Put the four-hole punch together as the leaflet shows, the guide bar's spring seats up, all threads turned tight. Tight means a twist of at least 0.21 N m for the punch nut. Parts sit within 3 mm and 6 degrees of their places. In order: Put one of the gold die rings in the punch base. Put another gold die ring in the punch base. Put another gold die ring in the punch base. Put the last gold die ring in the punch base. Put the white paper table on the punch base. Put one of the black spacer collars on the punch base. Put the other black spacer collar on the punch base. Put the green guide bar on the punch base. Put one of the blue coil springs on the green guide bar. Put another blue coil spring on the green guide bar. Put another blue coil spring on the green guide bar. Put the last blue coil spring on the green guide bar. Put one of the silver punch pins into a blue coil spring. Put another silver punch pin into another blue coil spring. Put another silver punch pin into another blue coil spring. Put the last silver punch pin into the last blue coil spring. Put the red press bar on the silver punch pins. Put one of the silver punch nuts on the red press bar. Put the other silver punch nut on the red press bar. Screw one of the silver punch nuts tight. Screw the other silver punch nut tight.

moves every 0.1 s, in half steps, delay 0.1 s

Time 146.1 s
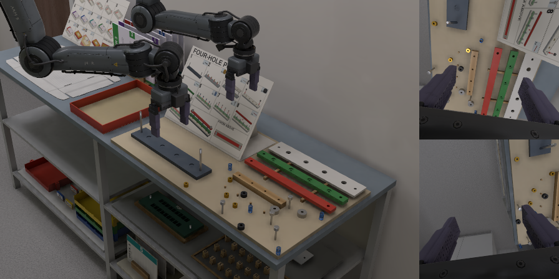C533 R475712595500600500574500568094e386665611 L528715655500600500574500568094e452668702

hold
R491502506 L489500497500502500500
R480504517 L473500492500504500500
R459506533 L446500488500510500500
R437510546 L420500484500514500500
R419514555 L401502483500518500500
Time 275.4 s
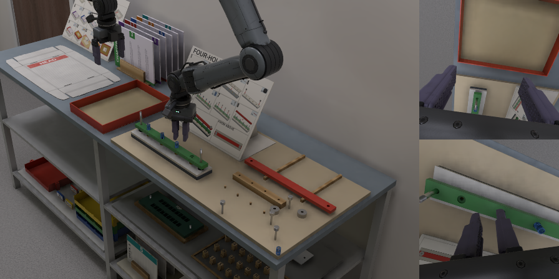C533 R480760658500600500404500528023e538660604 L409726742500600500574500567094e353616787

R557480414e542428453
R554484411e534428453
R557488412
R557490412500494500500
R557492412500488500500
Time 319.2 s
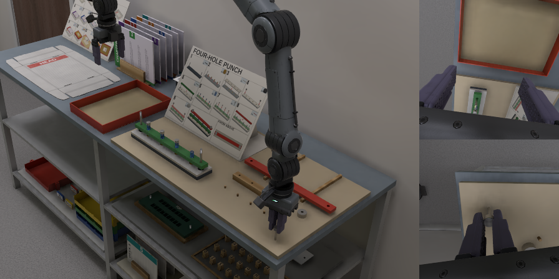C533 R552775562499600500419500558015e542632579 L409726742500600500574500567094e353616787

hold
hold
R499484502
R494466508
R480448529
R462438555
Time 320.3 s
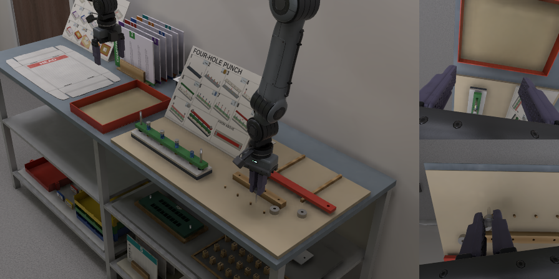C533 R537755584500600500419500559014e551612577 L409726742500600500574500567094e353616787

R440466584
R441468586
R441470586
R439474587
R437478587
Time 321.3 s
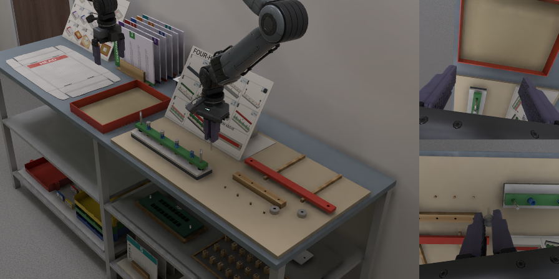C533 R503742632500600500419500558014e545625577 L409726742500600500574500567094e353616787

R438518585
R450542572
R462560557
R479558532
R492542510
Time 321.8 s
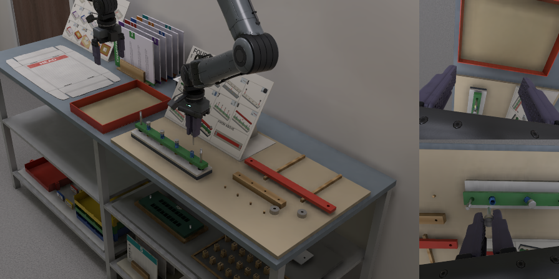C533 R489752651500600500419500559014e530649584 L409726742500600500574500567094e353616787

R500522498
hold
R500500500
hold
R500502500
R500514500
R500526500
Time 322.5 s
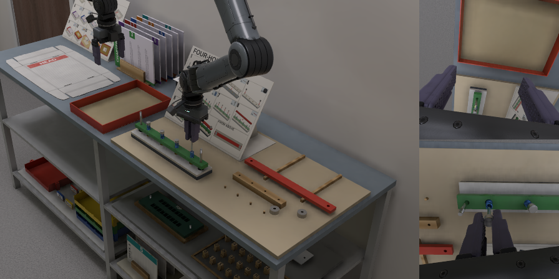C533 R489756651500600500419500558014e528652586 L409726742500600500574500567094e353616787

R500532502
R500532502
R500524500
R500514500
R500506500
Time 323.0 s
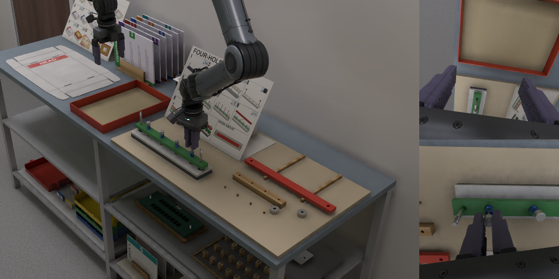C533 R489764652499600500419500558014e525655588 L409726742500600500574500567094e353616787

hold
hold
R500508500
R500516500
R500516500
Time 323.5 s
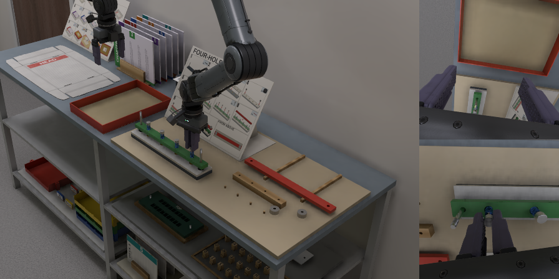C533 R489765651500600500419500558014e525656589 L409726742500600500574500567094e353616787

R500512500
hold
hold
R500500500500500500510
hold
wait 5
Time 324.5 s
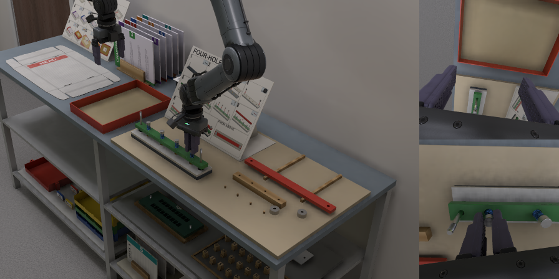C533 R489768652500600500419500558014e524657589 L409726742500600500574500567094e353616787

hold
R500498500
R502486500500498500500
R504468499500492500500
R516452498500482500500
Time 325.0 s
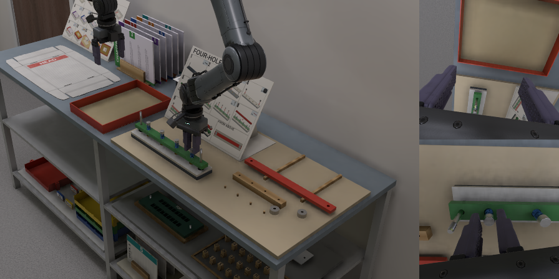C533 R489767652500600500419500558024e524657589 L409726742500600500574500567094e353616787

R529442499500472500520e547466489
R543446498500468498500
R550458496500466500500
R552470494500464500500
R558476494500464500500
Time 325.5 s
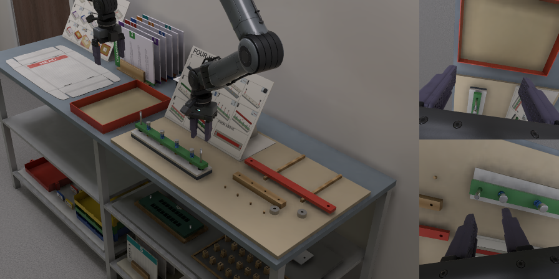C533 R498753651500600500407500536044e535648586 L409726742500600500574500567094e353616787

R561482496500466500500
R561488496500466500500
R561494496500466500500
R563498495500466500500
R565502495500464500500
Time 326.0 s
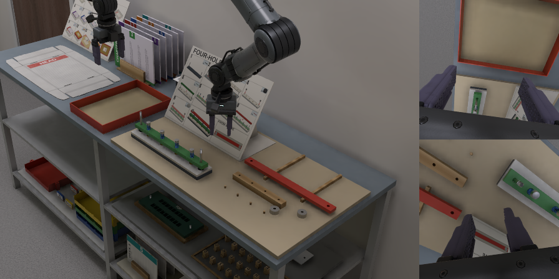C533 R514749649500600500400500503044e544639586 L409726742500600500574500567094e353616787

R563506495498464500500
R563512495498466500500
R561516496500466500500
R560520494500466500500
R559526496500466500500
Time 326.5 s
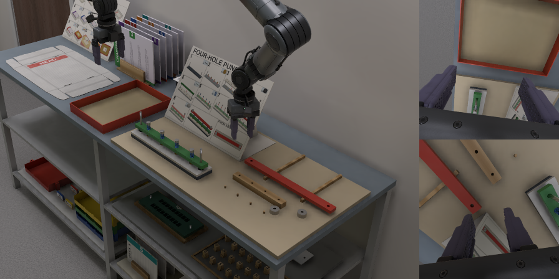C533 R531751648500600500405500469044e550635588 L409726742500600500574500567094e353616787

R557536496500464500500
R550544496500464500500
R540556496500466500500
R530566497500470500500
R516558500502480500500
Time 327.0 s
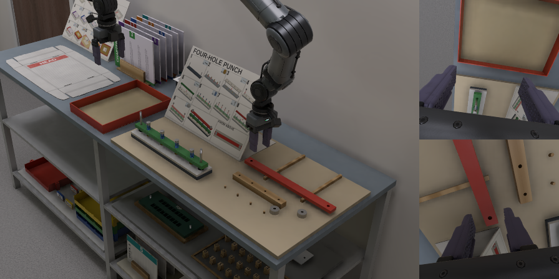C533 R546762647500600500421499439044e552639592 L409726742500600500574500567094e353616787

R506540501502490500500
R502520500
hold
hold
hold
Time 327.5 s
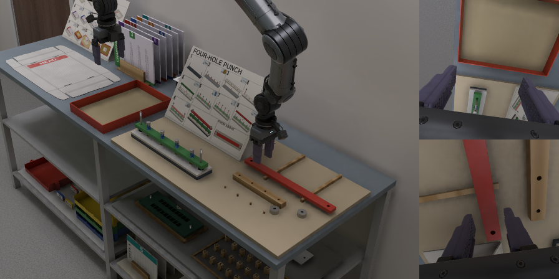C533 R548772647500600500427500432044e550644595 L409726742500600500574500567094e353616787

R505490495
R513482487
R531484466
R547494449
R557506439
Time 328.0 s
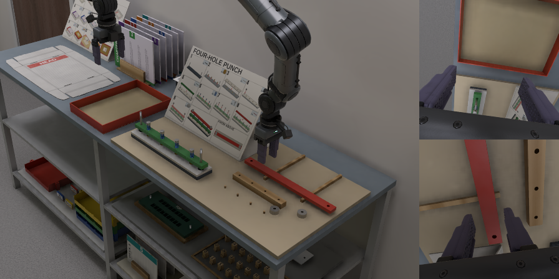C533 R553769642500600500427500432044e551641593 L409726742500600500574500567094e353616787

R559520436
R554534442500502500500
R546544452
R528546471
R511542487
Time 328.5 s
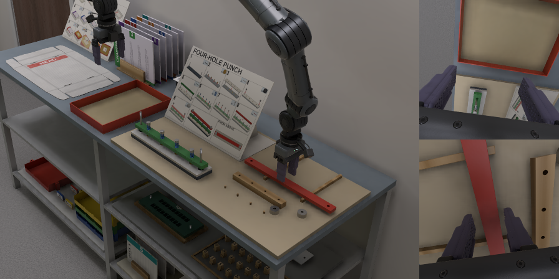C533 R568777626500600501426500433044e552640593 L409726742500600500574500567094e353616787

R501532498
R500522500
R500510500
hold
R500500500
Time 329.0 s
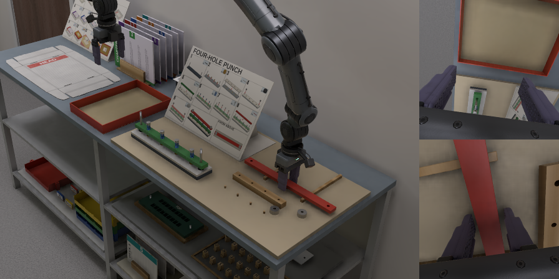C533 R568783626500600501426500432044e550646597 L409726742500600500574500567094e353616787

R500500500498500500460
R500500500498500500460
R500500502500500500460
R500500500500500500460
hold
hold
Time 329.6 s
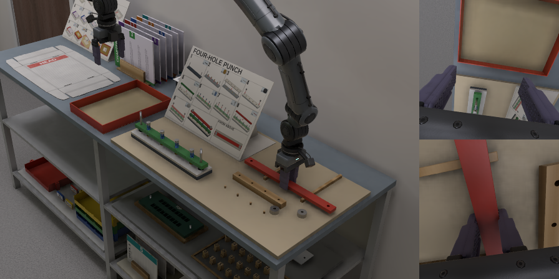C533 R568783626500600500426500432029e550646597 L409726742500600500574500567094e353616787

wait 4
R500488500
R496474501
R485452499
R469434501
R445432503
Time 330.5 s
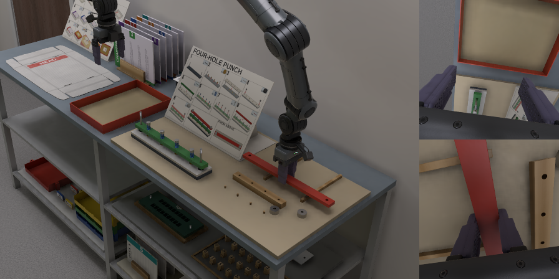C533 R566776626500600499426500433029e551642593 L409726742500600500574500567094e353616787

R423440506
R410450512
R405458517
R405466525
R405472531e495502497
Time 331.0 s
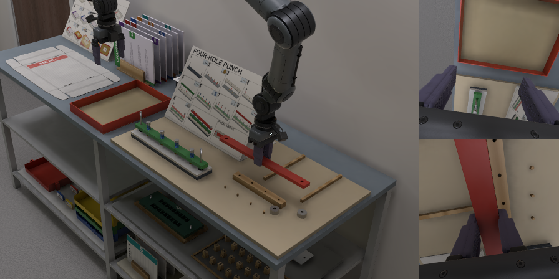C533 R543761629500600499426500433029e552630585 L409726742500600500574500567094e353616787

R407476539502500500500
R410478545
R411482548
R412484554
R411486557
